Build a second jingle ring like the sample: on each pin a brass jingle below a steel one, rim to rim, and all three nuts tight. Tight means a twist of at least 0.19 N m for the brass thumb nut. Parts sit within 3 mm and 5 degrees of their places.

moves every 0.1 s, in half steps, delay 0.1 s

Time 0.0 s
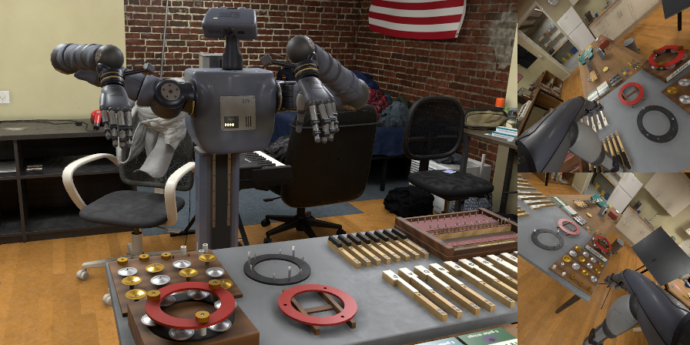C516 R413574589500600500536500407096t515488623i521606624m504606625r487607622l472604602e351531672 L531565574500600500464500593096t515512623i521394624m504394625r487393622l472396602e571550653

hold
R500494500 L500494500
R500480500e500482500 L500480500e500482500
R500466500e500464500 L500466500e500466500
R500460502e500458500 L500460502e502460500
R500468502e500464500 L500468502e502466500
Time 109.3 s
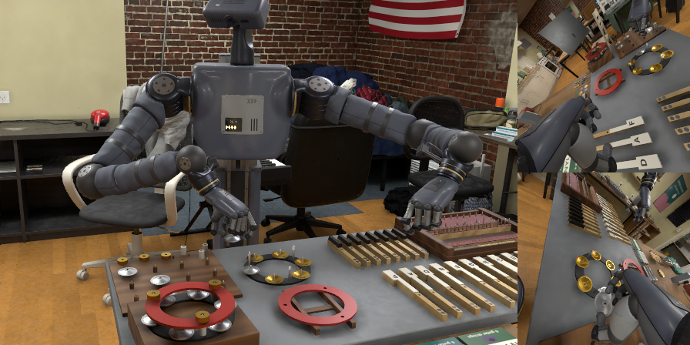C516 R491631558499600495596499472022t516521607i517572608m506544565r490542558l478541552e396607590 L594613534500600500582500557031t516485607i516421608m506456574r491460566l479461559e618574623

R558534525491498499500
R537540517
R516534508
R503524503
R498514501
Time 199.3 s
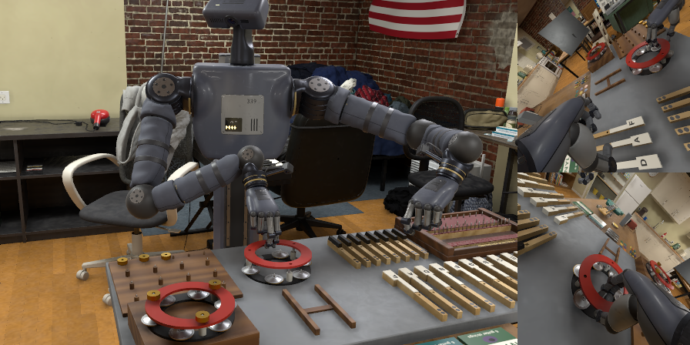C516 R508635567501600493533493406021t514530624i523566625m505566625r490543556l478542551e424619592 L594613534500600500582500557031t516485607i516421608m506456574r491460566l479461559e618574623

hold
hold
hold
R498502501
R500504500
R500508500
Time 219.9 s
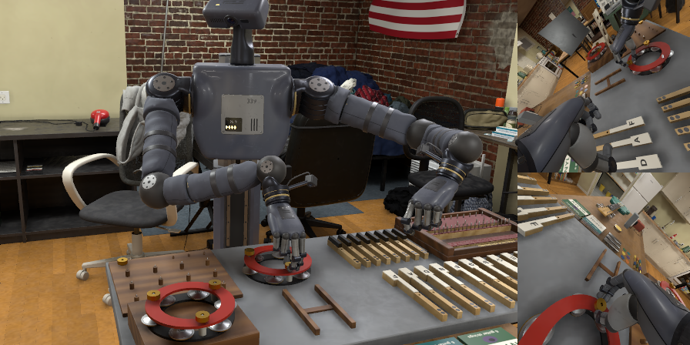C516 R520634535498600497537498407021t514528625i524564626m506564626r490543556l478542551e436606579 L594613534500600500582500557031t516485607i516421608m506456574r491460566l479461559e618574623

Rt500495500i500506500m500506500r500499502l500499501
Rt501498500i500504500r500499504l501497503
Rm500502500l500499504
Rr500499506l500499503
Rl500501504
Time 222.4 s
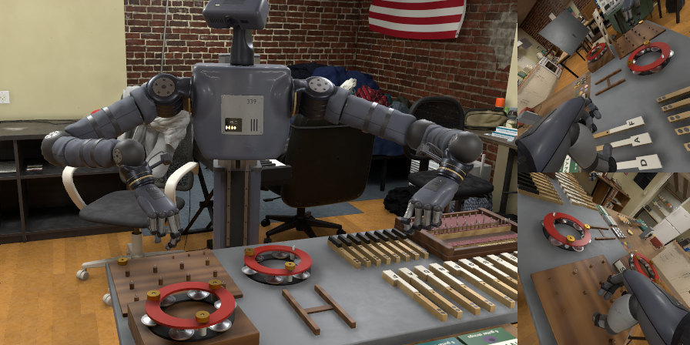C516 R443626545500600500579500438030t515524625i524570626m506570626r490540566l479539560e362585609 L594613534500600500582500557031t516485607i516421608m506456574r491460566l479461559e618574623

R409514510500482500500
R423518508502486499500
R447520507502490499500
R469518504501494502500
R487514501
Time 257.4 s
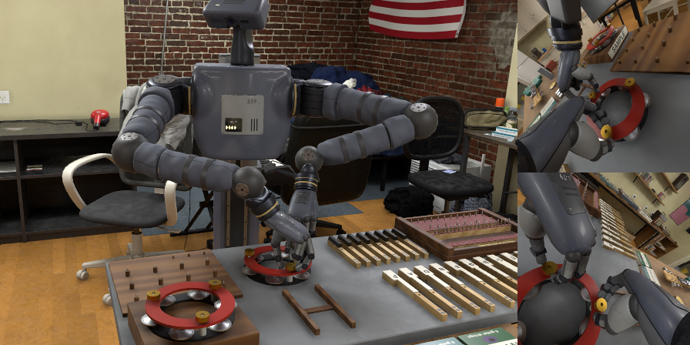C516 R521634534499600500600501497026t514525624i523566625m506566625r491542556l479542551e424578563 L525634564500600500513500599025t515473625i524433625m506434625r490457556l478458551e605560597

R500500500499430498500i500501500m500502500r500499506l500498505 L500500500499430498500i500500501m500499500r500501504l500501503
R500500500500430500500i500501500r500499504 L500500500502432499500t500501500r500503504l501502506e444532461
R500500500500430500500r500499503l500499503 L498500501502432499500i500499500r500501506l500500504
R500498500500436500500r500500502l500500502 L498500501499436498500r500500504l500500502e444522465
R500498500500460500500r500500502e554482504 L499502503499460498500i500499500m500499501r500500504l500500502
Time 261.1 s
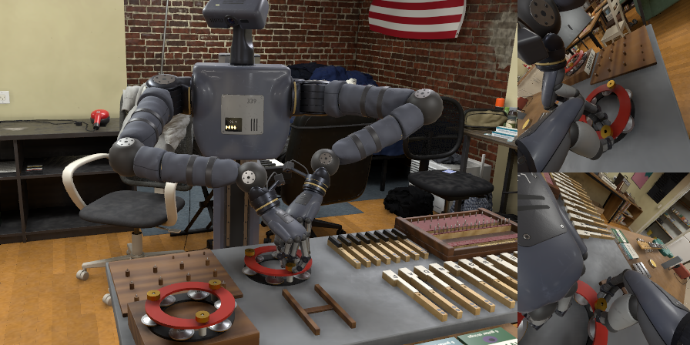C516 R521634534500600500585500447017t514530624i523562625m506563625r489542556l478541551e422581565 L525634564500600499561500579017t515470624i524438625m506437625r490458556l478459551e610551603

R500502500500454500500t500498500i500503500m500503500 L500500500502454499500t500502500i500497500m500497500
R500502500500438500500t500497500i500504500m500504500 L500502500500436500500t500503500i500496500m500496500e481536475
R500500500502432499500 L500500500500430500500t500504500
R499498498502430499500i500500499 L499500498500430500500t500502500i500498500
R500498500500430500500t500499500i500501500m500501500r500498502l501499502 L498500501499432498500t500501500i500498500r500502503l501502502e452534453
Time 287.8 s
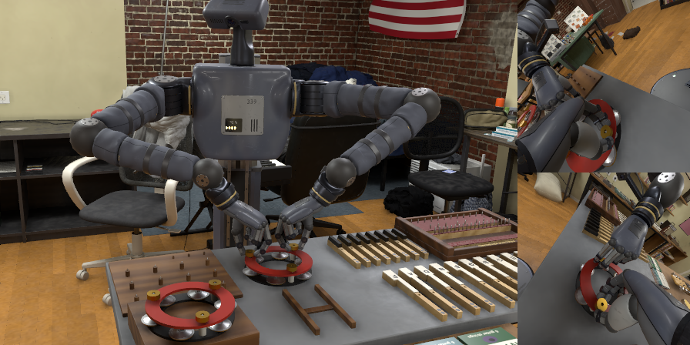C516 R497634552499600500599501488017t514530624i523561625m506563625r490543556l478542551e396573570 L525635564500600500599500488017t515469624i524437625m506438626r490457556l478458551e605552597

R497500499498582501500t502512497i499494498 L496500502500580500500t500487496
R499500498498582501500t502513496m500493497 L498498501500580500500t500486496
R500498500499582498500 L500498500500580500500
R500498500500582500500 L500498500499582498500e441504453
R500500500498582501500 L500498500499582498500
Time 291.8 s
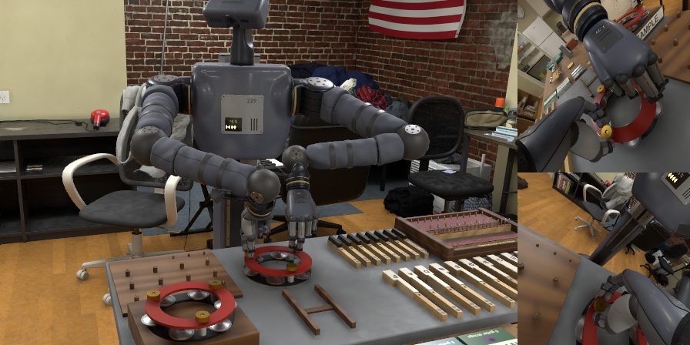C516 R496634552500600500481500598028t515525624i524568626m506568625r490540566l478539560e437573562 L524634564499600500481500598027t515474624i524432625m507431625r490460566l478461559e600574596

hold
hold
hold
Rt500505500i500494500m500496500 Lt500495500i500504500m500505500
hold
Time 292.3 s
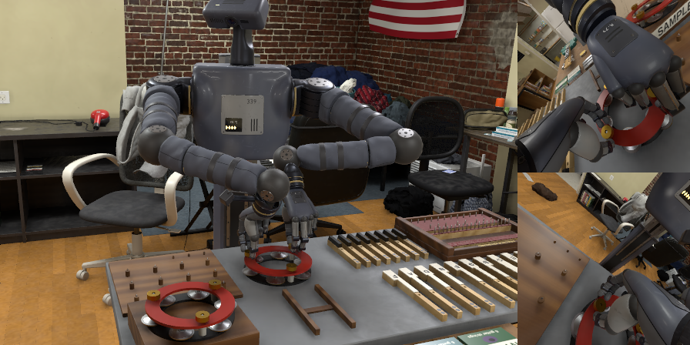C516 R496634552500600500467500594026t515526624i524567626m506568625r490540566l478539560e440572562 L524634564500600500467500594025t515473624i524433625m507432625r490460566l478461559e596575592

Rt500505500i500494500m500496500 Lt500495500i500504500m500505500
Rt500499500i500496500m500496501 Lt500501500i500504500m500505500
Rt500502499i500499499m500501500
Rt501508498i499497499m500499499r500500499l501500499 Lt501495499i499500500m500502499
Rt501514497i499495498m500497498r500500497l501500497 Lt501489498i499502499m500503498r500500498l501500498
Rt501514496i499494498m500496498 Lt501485496i499504498m499505497r500500497
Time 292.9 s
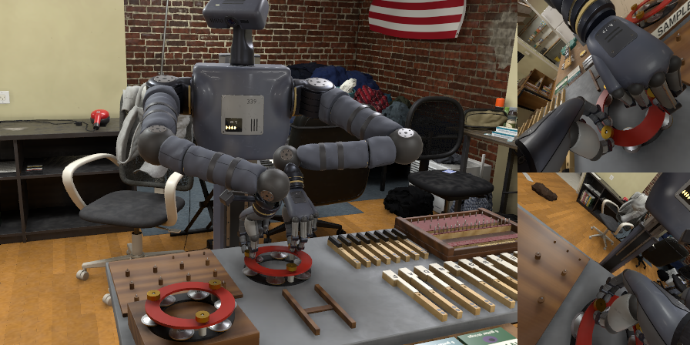C516 R497634552500600500467500595020t515528624i524562625m506564625r490540566l479539559e440572562 L524634564500600500467500595019t515472625i524437625m507438626r490460566l478461559e596575592

R498500501500510500500t502514496r500500497l501500497 L501500502498510501500i499505498m499506497r500500497l501500497
R499500503500530500500t502514496i499493498m500496499r500500497l501500498e480498498 L500500500498530501500t502486496i499506498m499507497r500500497
R499498503500552500500l500500498 L500500500500552500500i499507498r500500497l500500498
R500500500500570500500r500500497l500500498 L500500500500570500500t501486496r500500497l500500498
R500500500500578500500l500500498 L500498500500578500500t500486496r500500497l500500498e552456547
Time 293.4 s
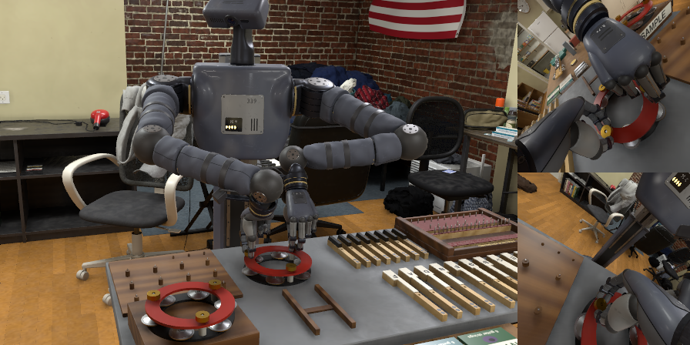C516 R496634552500600500495500600017t514530624i524561625m506562625r490540561l479539555e432574562 L524635564500600500496500600016t516469624i523437625m505439625r490460561l479460556e604570599

R501500502499580498500m499495498r500501497l500501498 L500500500500580500500l500499498
R500500500499580498500e421506509 L500500500500580500500r500499497l500499498
R498500501500580500500 L499500503501582502500
R500500500500578500500m500496498r500501498l500501498 L499500503501580502500t500486496l500499498e509440505
R500500500499572498500 L499500503501574502500r499499499
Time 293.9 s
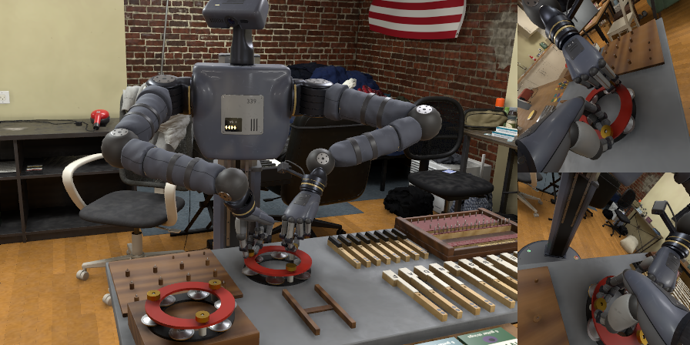C516 R496634552499600500560501580017t514530624i524561625m506562624r490541558l479540553e416575564 L524635564501600500560499580016t515469624i523437625m505439625r490459557l479459553e612560606

R498500501499566498500e463502509 L497500503501568502500e477422471
R501498502501556497500r499502499l500501500 L500500500500556500500
R501498502499548498500 L501498497500546500500m501506498r500498499e483470481
R501500502500542500500t503511497i499494498 L501498497500542500500e502520499
R500500500500544500500t503509498i499495499m500497499e474484506 L500500500500544500500e508550508
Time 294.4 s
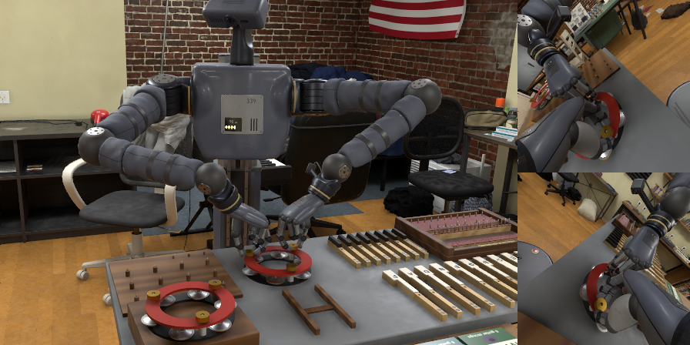C516 R496634552500600500594500534017t514530624i524561625m506563624r490543556l478542551e402575568 L524635564501600500594499534016t515469624i523437625m506439625r490458556l478459551e607544601

R500500500500558500500t504509498 L500500500500558500500t499486496
R501500502500570500500e472512516 L500500500501572502500
R500500500500576500500t503510498e479552526 L498500501501580502500
R499500498500580500500t502511497i499495498m500495498 L498500501500582500500
R499500498500582500500t502512497i499494498 L500500500500582500500
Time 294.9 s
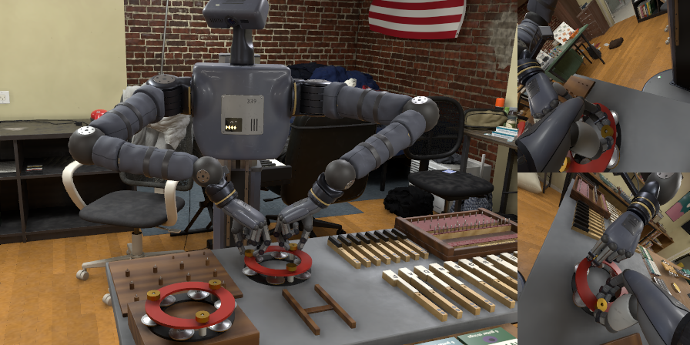C516 R497634552500600501596500471017t515530624i524561625m506563624r490543556l478542551e395580573 L524635564500600500595500469016t515469624i523437625m507439625r490457556l478459551e603557595

R499500498498582501500m500494498 L500500500500582500500e450512454
R499500498498582501500 L498500501500582500500
R499500498498582501500t501512497 L500500500500582500500e441498453
R499500498500582500500 L500498500499580498500
R500498500500576500500 L500498500499574498500
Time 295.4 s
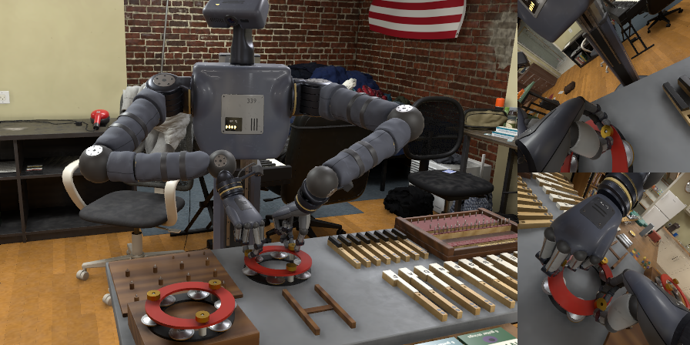C516 R496634552500600500555500416016t516530624i524561625m507563624r490543556l478542551e402589574 L524635564499600500553500415016t514469624i523437625m507438625r490457556l478459551e592559585

R500498500498548501500 L500500500500548500500
Rt500508498i498496498m499496498
hold
hold
R498500501500494500500t500506498i500496499m500497498 L501498502499494498500t500490497i500505499m500505498
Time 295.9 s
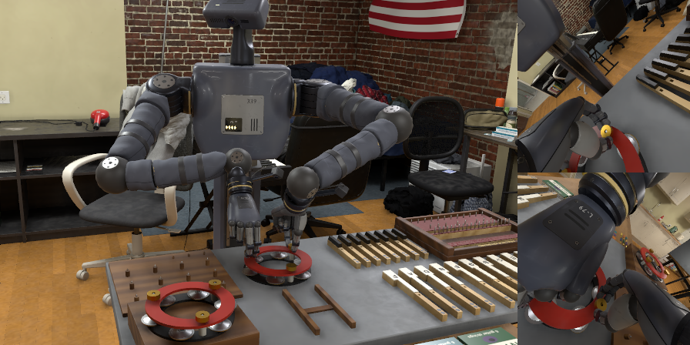C516 R497634552500600500521500402017t515530624i523561625m506563624r490543556l478542551e410595574 L524635564499600500519500402016t514469624i523437625m507438625r490457556l478459551e584559581

R498500501500484500500t500502500i500499500m500499500 L499498503499484498500t500497499i500502499m500502499
R498500501500460500500t500499500i500501500m500501500 L499498503500460500500t500501500i500499500m500499500e529496518
R499500503500436500500t500498500i500502500m500502500 L501500502500436500500t501502500i499497500m500498500
R499500503500426500500t499497500i500503500m500504500 L501500502500424500500t501502500i500496500m500496500
R501500502500422500500t499497500i500503500m500504501 L501500502501422502500t501503500i500496500m500496500e555498542
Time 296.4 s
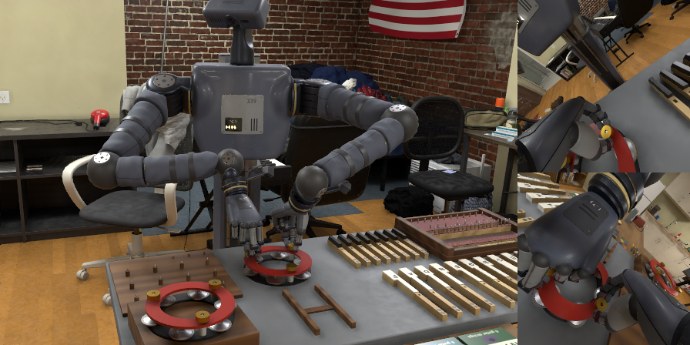C516 R496634552500600500548500412020t516528625i524563625m506564624r490543556l478542551e403591574 L524635564501600500546499411020t513472624i524436625m507436626r490457556l478459551e590559584

R501500502502422499500m500502501 L500498500501424502500i500499500m500497500
R498500501502422499500i500502500r500499501l500499501 L500498500500424500500m500497500r500501502l500501502
R498500501502422499500i500502500r500499502l500500503 L500500500498422501500t501501500i500500501m500499500r500502504e547484545
R500498500501422497500r500498506l500499504 L500500500498422501500r500503505l501502505
R502498499501424497500m501501500r500499504l501498506 L500498500500426500500t501500500i500499500r500501506l501501503
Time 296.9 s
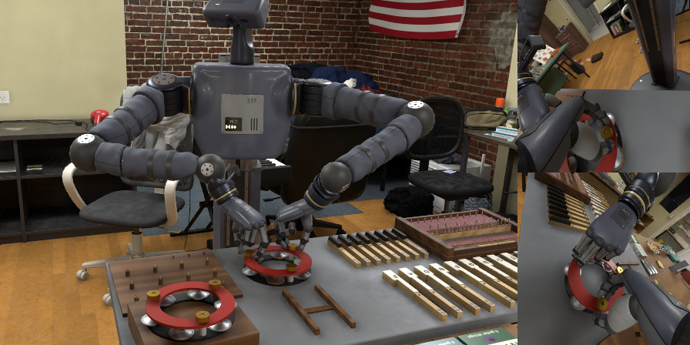C516 R496635552499600500596501473027t515525625i524567625m506567625r490542558l478542553e395579572 L524635564501600500596499472027t514475624i523433625m507432625r490459559l478460553e606556598

R502496499501426497500r501497504 L500498500500428500500
R501500502502434499500m500501500r500498503l501500502 L500500500498434501500r500500504l500500502e514462518
R500500500502442499500r500499503l500500502 L501500502499442503500r500500502e511474515
R500500500500446500500 L499500503501446502500r500500502e518518523
R500500500500444500500e521500493 L499500503502444499500l500500502e521552530
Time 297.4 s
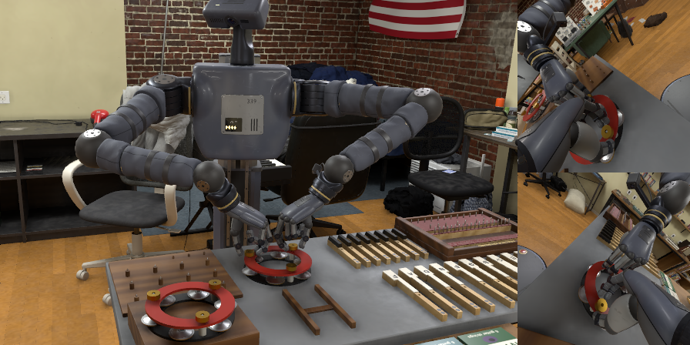C516 R496634552500600500594500535028t515525625i524568625m506568625r490539564l478540559e403578569 L524635564500600500594500533027t515475624i523432625m507432626r490460565l478461557e611552604

R502498499500440500500r500501501l501499501 L502500499500440500500
R502500499500436500500r500501501 L501500497498434501500
R502500499500430500500r500501501 L499500498499428498500l501500501
R500500500500424500500 L499500498499424498500
R499500498500424500500r500500501 L499498498498422501500
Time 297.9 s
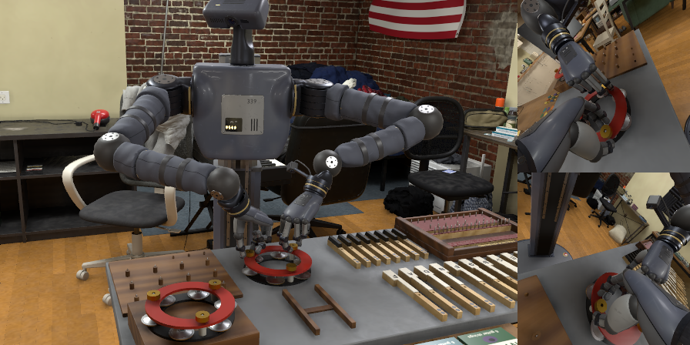C516 R496634552500600500563500578028t515525625i524568625m506568625r490540565l479539560e414578565 L524635565500600501564499577027t515475624i523432625m507432626r490460566l478461559e613563608

R500500500499424503500e573482487 L499500498498422501500e466542466
R500500500499424503500 L499500498499422498500
R499500498498424501500 L500500500501422497500
R500500500500424500500 L498502501502422499500
R500500500501440502500 L498502501499440498500e449532461
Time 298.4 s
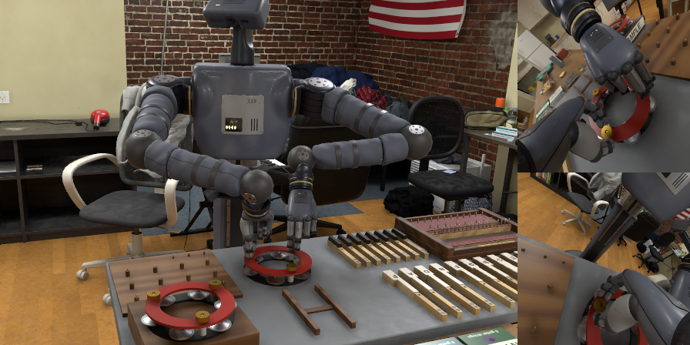C516 R496634552500600500495500600028t515525625i524568625m506568625r490540566l479539560e433575562 L524634564499600500496500600027t515475624i523432625m507432626r490460566l479461559e603576600

R500500500498472501500 L499500503501472497500
R500500500498494501500
L500500500
L500500500499500498500
hold
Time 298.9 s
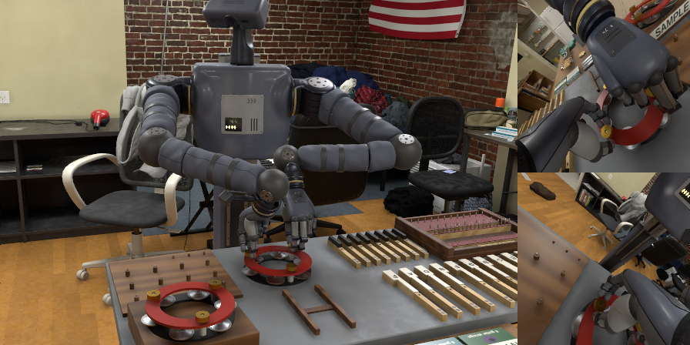C516 R496634552500600500468500595028t515525625i524568625m506568625r490540566l479539560e439574563 L524634564500600500469500595027t515475624i523432625m507432626r490460566l479461559e597580595

hold
hold
Rt500505500i500496500m500496500 Lt500496500i500503500m500505500
Rt500506500i500495500m500495500 Lt500495500i500504500
Rt500506500i500495500m500495500 Lt500495500m500506500
Rt500500499i500495500m500495500 L500500500t500495500i500504500m500504500
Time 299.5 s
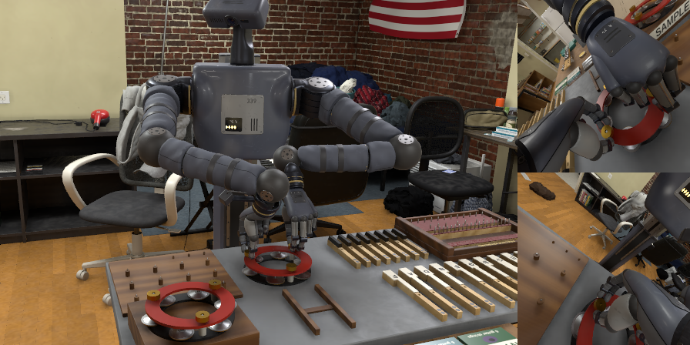C516 R496634552500600500469500595020t515528625i524563625m506564625r490540566l479539560e439574562 L524634564500600500469500595020t515471625i523436625m507436626r490460566l479461559e596580595

Rt500505498i500499499m500499499r500500499l500500499 Lt500501500m500501500
Rt500511497i499498499m500498498r500500497l500500498 Lt501497499i500501500m499503499
Rt501517495i499496498m500496497l501500497 Lt501491497i500502499m499505497r500500498l500500499
Rt501515496r500500497 Lt502486496i499504498m499507497r500500497l500500497
R499498503500504500500i499494498r500500497l501501497 L500500500500504500500
R499498503500522500500r500500497 L500500500500522500500i499504499m500506498r500500497l501500497
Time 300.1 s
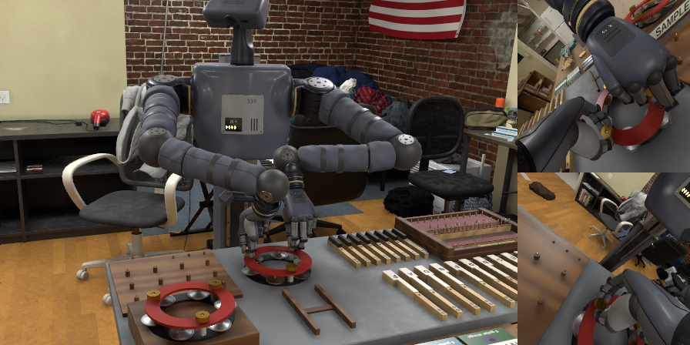C516 R496634552500600500469500595017t516530624i524562625m506563624r490540563l479539557e439574562 L524635564500600500469500595017t515470624i523437625m506438625r490460564l479461558e597580595

R499500503500544500500r500500497l500500498e467504499 L500500500500544500500t501487497r500500497
R501500502500562500500i499495499r500500497l500500498 L500500500500562500500i500505499l501499498
R501498502499574498500 L498500501500574500500t500486496r500500497l500500498
R501498502499578498500r500501498l500501498e426512505 L498500501501580502500m500506498l500500498e550454546
R501500502501580497500 L498500501501580502500r500499497l500500498
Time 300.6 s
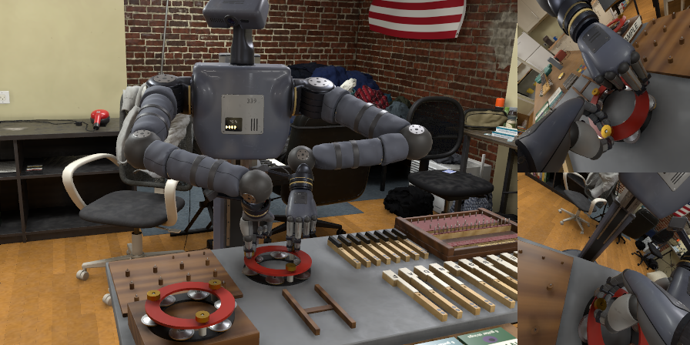C516 R496634552500600499521501598017t515530624i524562625m506563624r490540559l479540553e425576563 L524635564501600500521499598016t515469624i524437625m506439625r490460560l479460554e609570605

R500500500502580499500 L498500501501580502500l500499498
R500498500500578500500r499501499l500501499e426506516 L498500501501580502500e517448515
R501500502499572498500 L499500503499574503500i499506498r499499498l500499499
R501500502499564498500 L499500503499566503500e493442483
R500498500500560500500t502514496r500501499l500501499 L498500501500562500500
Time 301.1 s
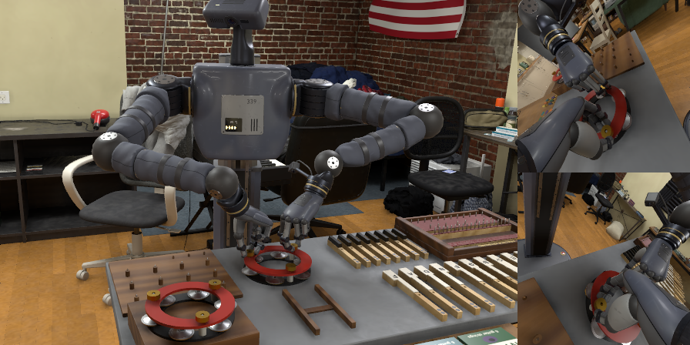C516 R496634552500600500580500560017t515530624i524562625m506563624r490541557l478541552e407578567 L524635564500600500580500560016t515469624i524437625m506438625r490458557l478459552e612556607

R500500500500556500500 L500500500500558500500r500498499l500499499
R500500500499554498500e463488511 L500500500500554500500e489496485
R500500500499558498500 L500500500500558500500e492534490
R500500500500568500500 L500500500500568500500
R501500502500574500500e473516518 L500500500501576502500
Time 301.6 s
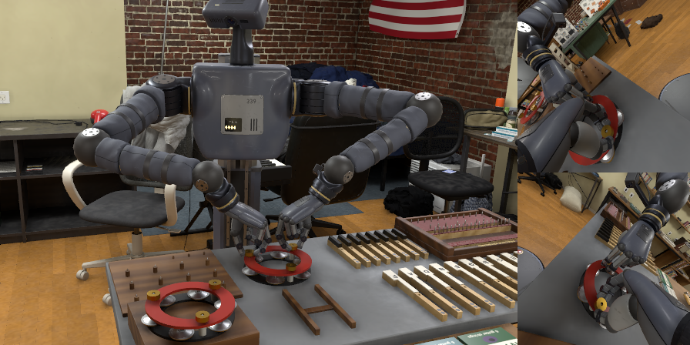C516 R496634552500600500600500509017t515530624i524562625m506563624r490542556l478542551e397575571 L524635564501600500600499508016t516469624i524437625m506439625r490457556l478458551e609556602

R500500500500578500500e485542521 L498500501501580502500t499487496
R500500500500580500500 L498498501500580500500
R502500499500582500500t504513496m500494498r500501500 L499498503500580500500
R502498499500582500500 L501500502500580500500
R500498500500582500500 L500500500500582500500e442500449
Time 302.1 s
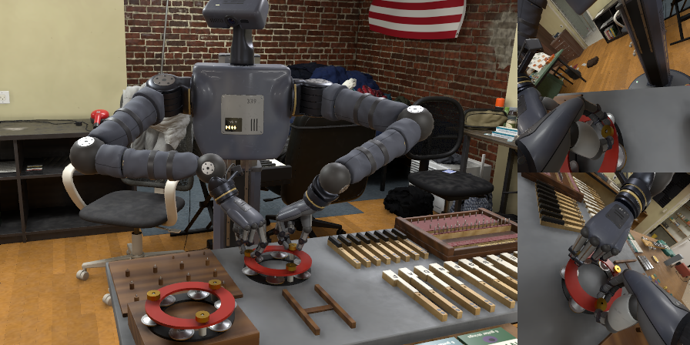C516 R496634552500600500580500439017t515530624i524562625m506563624r490542556l478542551e397587575 L524635564500600500579500438016t515469624i524437625m506439625r490457556l478458551e598562591

R500500500498582501500 L500500500499582498500
R500500500499580503500 L500498500499580498500
R502498499501568502500e560526494 L500498500499566498500
R502498499501538502500 L500500500499536498500
R500498500499512503500
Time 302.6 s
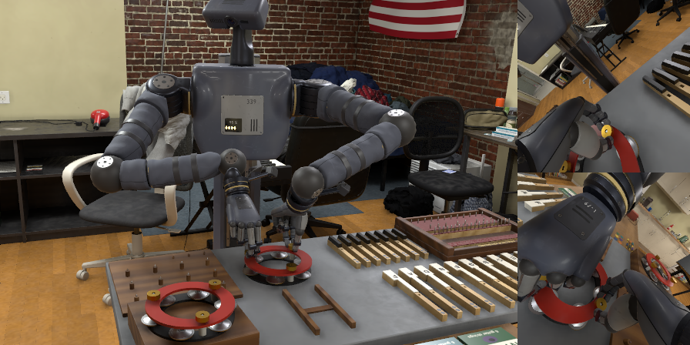C516 R497634552501600500524500403017t516531624i524562625m506563624r490543556l478542551e409595574 L524635564500600500522500402016t515469624i524437625m506439625r490457556l478458551e585562581

Rt501512497i499494498
L501498502500500500500
hold
R498500501501498502500t501507498i499496499m500497499 L501498502500498500500t499492498i499504499m500504499
R500500500500494500500t500501500i500499500m500499500 L501498502500492500500t500499500i500501500m500501500
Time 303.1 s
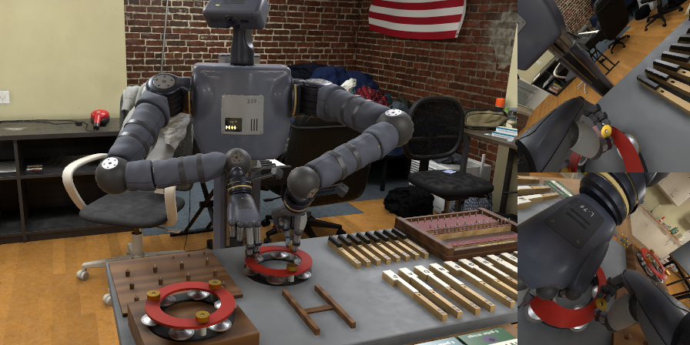C516 R497634552500600500523500403017t516531624i524562625m506563625r490543556l478542551e410595574 L524635564500600500521500402017t515469624i524437625m506439626r490457556l478458551e586562581

R500500500500480500500t500499500i500501500m500501500 L501498502500478500500t500501500i500499500m500499500
R500500500500452500500t500498500i500503500m500503500 L501500502500452500500t500502500i500497500m500498500e533498521
R501500502500430500500t500497500i500504500m500504500 L501500502500432500500t501503500i500496500m500496500
R498500501500424500500i500503500 L501500502500424500500i500497500
R498500501500424500500i500502500m500501500r500500501l500500501 L502500499500422500500i500499500e553498543
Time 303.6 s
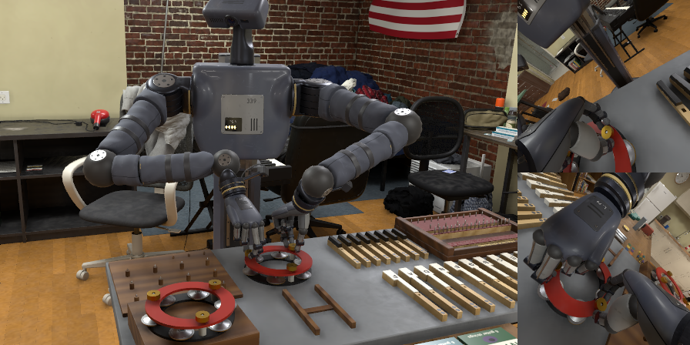C516 R497634552500600500559500419024t516527624i524566625m506567625r490543556l478542551e403591575 L524634564500600500557500418024t515473625i524433625m506435626r490457556l478458551e592561586

R500500500502422499500t499499500i500502500m500501500r500499502l501498503 L502500499500422500500m500497499r500502504l500501503
R500500500502422499500r500498506l501497504 L500500500498424501500
R500500500502424499500r500499504l500499504 L500500500499424503500i500499501r500502507l501502506e546488548
R500500500502424499500l500499502 L501498502501424502500r500500504l500501503
R500500500501424497500r500500502l500500502 L501498502500426500500i500499500r500500504l501502503
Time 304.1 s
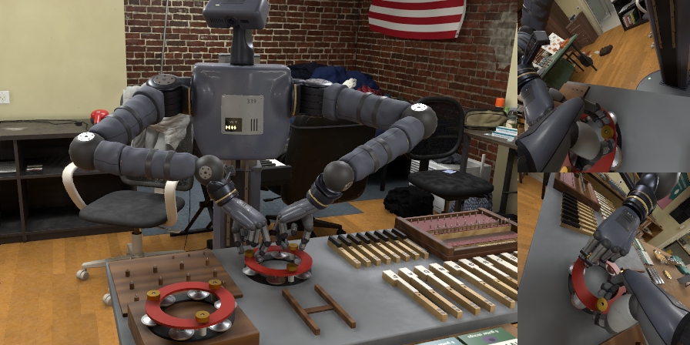C516 R497634552499600500599501485027t515526624i524568625m506568625r490541561l478540556e396578572 L524634564500600500599500485027t515474625i524432626m506432625r490459562l478460556e608559600

R500498500501428497500 L500500500500428500500r500500502l501501503e522474527
R500498500500434500500r500500502l500500502 L500500500500434500500r500500502
R500500500500438500500r500500502e521504493 L501500502500438500500r500500502e515494520
R500500500500440500500r500500502l501500502 L499500503500440500500l500500501e516532528
R500500500501438502500r500500502 L500500500500438500500r500501501
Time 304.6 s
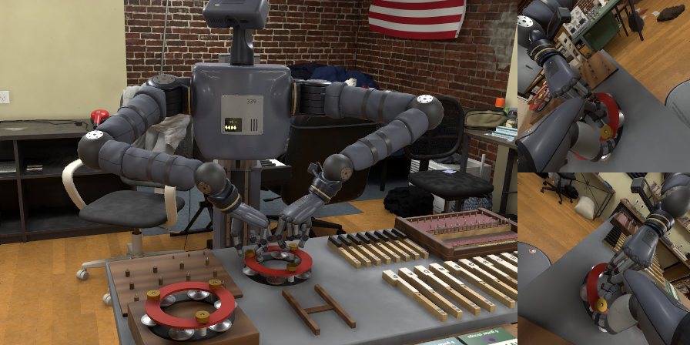C516 R496634552500600500589500546027t515526624i524568625m506568625r490541564l478539558e404578568 L524635565501600501589499545027t515474625i524432625m506432625r490459565l479461559e613558607

R502500499500434500500 L502500499500434500500
R500500500500430500500r500499501 L499500498498428501500
R500500500500426500500 L499500498497424499500
R500500500500424500500 L499498498497422499500
R499500498499422503500e574482486 L499498498500422500500e466542466
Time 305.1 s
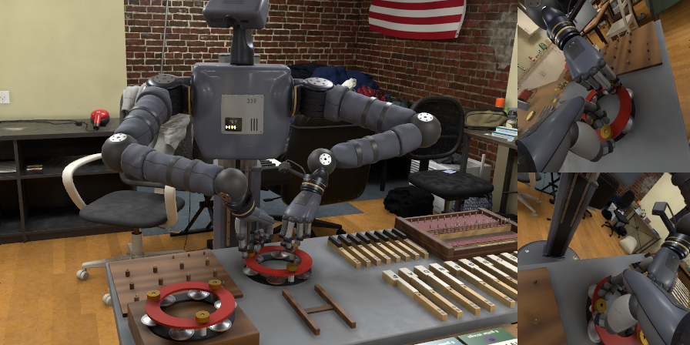C516 R497634552501600500547499588027t515526624i524568625m506568625r490540566l479540559e417578565 L524635565500600500548500588027t515474625i524432625m506432625r490460566l479461559e613568609

R499500498499422503500 L499500498500422500500
R502500499500424500500 L500502500499422498500
R500500500500424500500 L500502500501422497500e439542448
R500500500498434501500 L498500501501432497500
R500500500499462503500 L498500501501462497500
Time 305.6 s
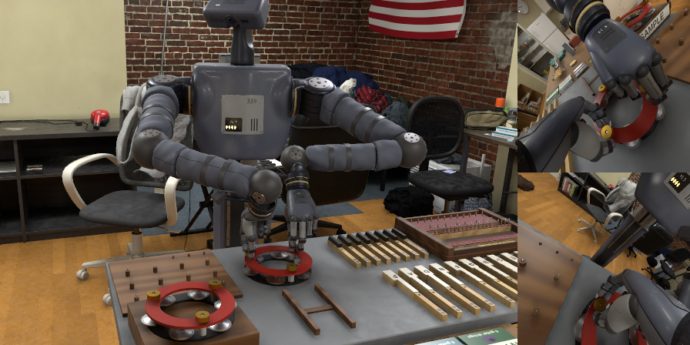C516 R497634552501600500472500596027t515526624i524568625m507568625r490540566l479540559e438574563 L524634564499600500472500596027t515474625i524432625m506432625r490460566l479461559e598581597

hold
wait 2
L500500500500500500500
hold
R500502500
hold
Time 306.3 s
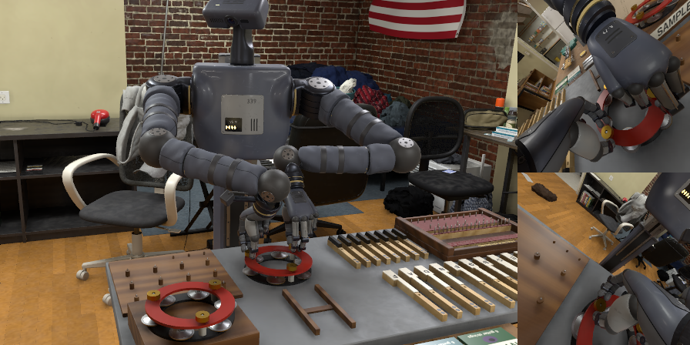C516 R497634552500600500467500595027t515526624i524568625m506568625r490540566l479540559e440574563 L524634564500600500467500595027t515474625i524432625m506432625r490460566l479461559e597582596

R500500500
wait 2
Rt500505500i500495500m500496500 Lt500494500i500504500m500504500
hold
Rt500505500i500495500m500496500 Li500504500m500504500
Rt500499500i500496500m500496501 Lt500500499i500505500m500505500
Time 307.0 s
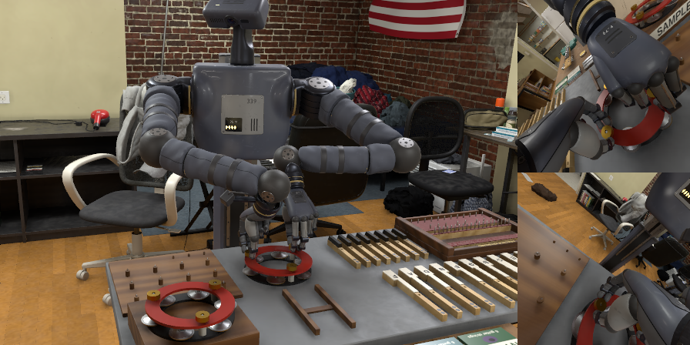C516 R497634552500600500467500595021t515528625i524564625m506565625r490540566l479540559e440574563 L524634564500600500468500595021t515471625i524435625m506435625r490460566l479461559e597582596

Rt500504499i500499500m499500500 L500500500t500497499i499500500m501500500
Rt500508498i500498499m500499499r500500498l500500499 Lt500491498i499501499m500501499r500500499l500499499
Rt501512497i499497499m500498498r500500497l500500497 Lt501485496i499503498m500503498r500500497l501500497
Rt501512497i499496499m500497499r500500497 Lt501484496i500506499m499505498l501500497
R500500500500506500500t501512497m500497499r500500497l501500498e495492498 L500500500500506500500i500506499r500500497l501499497
R500500500499526498500t501512496i499495498m500496498r500500497l501501498 L500500500500526500500m500506498r500500497l501500497
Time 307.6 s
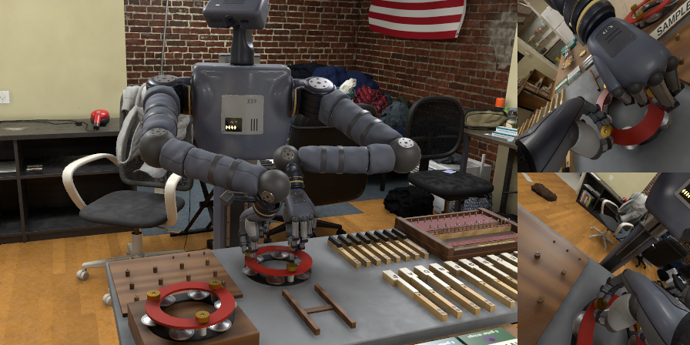C516 R497634552500600500468500595018t516530624i523562625m506563625r490540563l479540556e440573562 L524635565500600500468500595017t515469624i524436625m506436625r490460563l479461557e597582596

R501500502499548498500t501513496i499494498r500500497l501501498 L499500498500548500500i499506498r500500497l500500498
R501500502500566500500t501513496i499493498m500494498r500500497l500500498 L499500498500566500500r500500497l500500498e550458537
R501500502500578500500r500500497l500500498 L500500500500576500500
R501500502499582498500t501514496l500500498 L500500500500580500500r500499497l500499498
R500500500501580497500e422512511 L498500501501580502500e540452539
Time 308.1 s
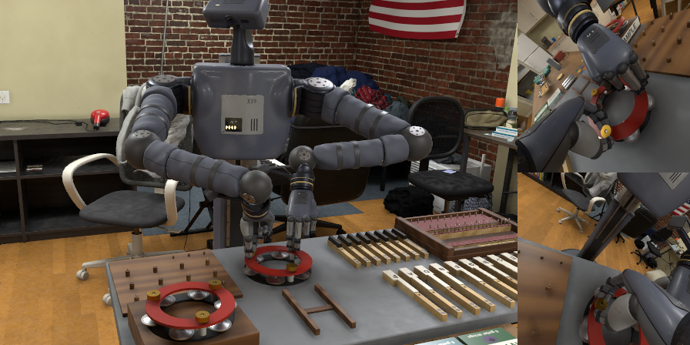C516 R497634552499600500515501599017t515530624i524562625m507563624r490540559l479540554e429576563 L524635564501600500514499599017t515469625i524437625m506437625r490460559l479460553e607574604

R500500500502580499500r500501499l500501498 L498500501501580502500
R500500500500578500500 L498500501501580502500r499499499l500499499
R500500500499572498500 L498500501499574503500e507444497
R500500500499568498500m499494498r499501499 L498500501499566503500
R500500500500564500500e450492515 L498500501501562502500r500499499l500499499
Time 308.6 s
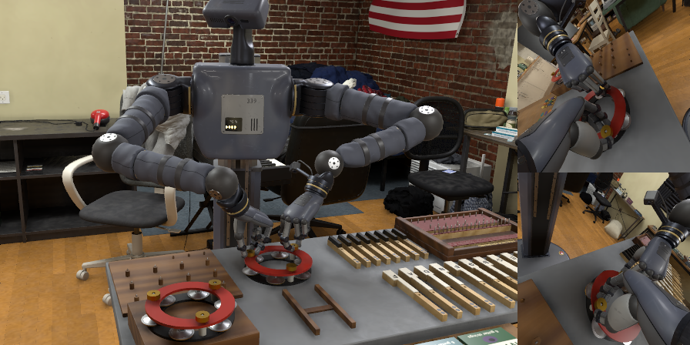C516 R497634552500600500582500558017t515530624i524561625m507563625r491541557l478541551e406579568 L524635564501600500581499558017t515469624i524437625m506437625r490458557l478459551e613558608

R500500500500560500500 L498500501500560500500t502488496i499504498m499504498
R500500500499560498500t502515496r500502499 L500500500500558500500t502486495i499505498r500499499e489500483
R500500500499566498500 L498500501500564500500t501487496e492540490
R502500499500572500500e475504513 L498498501501574502500t500487496i499507499
R502500499500578500500e482528519 L498498501501580502500r500499500
